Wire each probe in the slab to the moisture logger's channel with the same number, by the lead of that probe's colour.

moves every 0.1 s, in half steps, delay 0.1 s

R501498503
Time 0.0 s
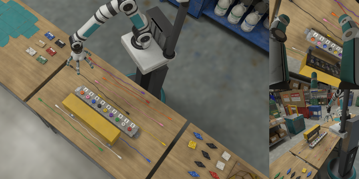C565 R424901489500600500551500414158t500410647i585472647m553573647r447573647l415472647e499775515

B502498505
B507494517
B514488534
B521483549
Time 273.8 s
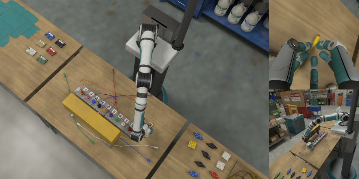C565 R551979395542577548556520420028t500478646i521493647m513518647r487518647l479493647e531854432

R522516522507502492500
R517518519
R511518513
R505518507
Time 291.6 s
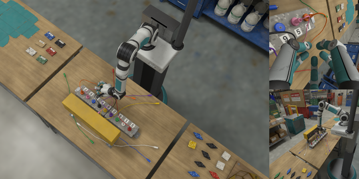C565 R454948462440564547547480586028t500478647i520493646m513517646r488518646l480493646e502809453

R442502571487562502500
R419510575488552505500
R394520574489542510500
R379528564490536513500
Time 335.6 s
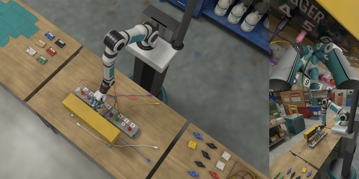C565 R449952423459574447438520576007t500489645i510497643m506509644r493512645l488496645e486805468

R488494486
R486494485i497501499
Rm499497498l508502496
R488490486m499497498
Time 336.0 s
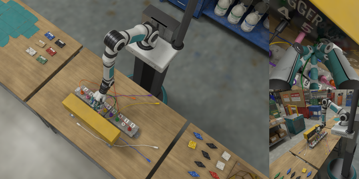C565 R448952422459574447438520576009t500489645i510497644m505509644r490513646l485496647e486805467

Rt500499500i501500500m501500500r503496498l506501498
R489488487t500499500i501500500
R488490488t500501500
R490490489t500502499i497501499m499498499r506494496l510501496
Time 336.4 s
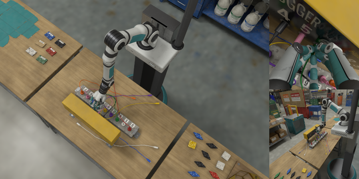C565 R448951422459575447438520576012t500488645i511496644m506510644r488514647l483497648e486804468

Rt500503498i496501498m498496498r508492495l511501494
hold
Rt500501500i499500500m501499500r505495497l508501496
Rt500500501i500500501l507501497
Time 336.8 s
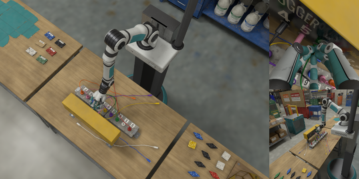C565 R448950422460575447438520576010t500489644i510497644m505509644r489514647l483496647e486803468

hold
R490498489i499500500
R490502489t500503498i496501497m499497498r507493495l510502495
R490504489l511502495
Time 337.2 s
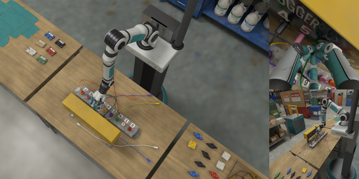C565 R448950421459575447438520576011t500488646i511496645m505509644r488514647l483496647e486803468

R488504488i497501498r506493496l510502496
R488502486t500499500i500499500m502500501r504496498l507501498
R486498485t500499500i500499500m502500501l507501497
Rl507501497
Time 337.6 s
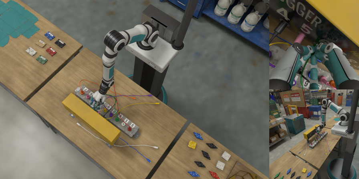C565 R448952421460575447438520576010t500489645i511496645m505509644r489514647l483496647e486805467

R486492485t500501499i498501499r505495497
R488492486t500503499i496502498m499497498r507493496l511502495
R488490486
R488490486i497501499m499498499r507493496l511501496
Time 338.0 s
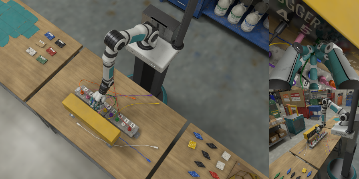C565 R448951421460575447438520576011t500489645i511497644m505509644r488514647l482496647e486804468

R488490486t500499500i499500500m501500501r506495497l508500497
Rt500499500
Rm501499500
Rt500503499i496501498m499497498r508492495l511501495
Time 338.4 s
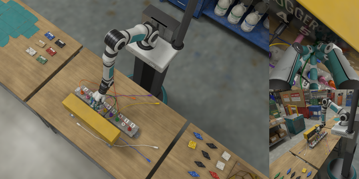C565 R447950421459574447438520576012t500488645i511497645m505510645r488514648l482496648e486804468

R492496490m499496498l512502495
hold
R493494491t500501499i497501498m500498499r506493496l510502495
R494494494t500496500i502499499m503502500r503497497l504500497
